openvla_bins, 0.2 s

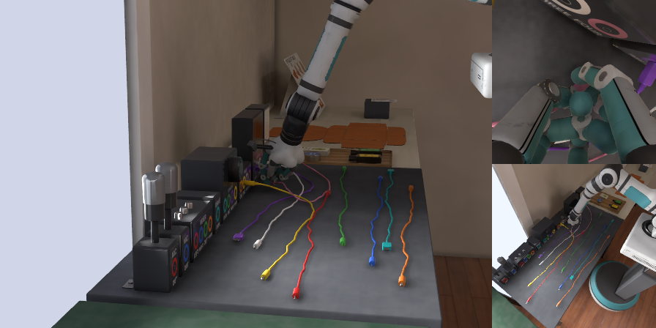R 75 51 2096, -28 78 57, 61 -31 73, 15, tips 0 13 126, 12 -8 147, 7 14 146, 14 -11 104, 22 8 81. Base. Camera 519, 0 -98 -21

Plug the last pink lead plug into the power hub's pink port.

129 135 130 128 130 128 39 128 128 128 128 128 128 128 128 128 128 128 128 128 128 128 128 128 128
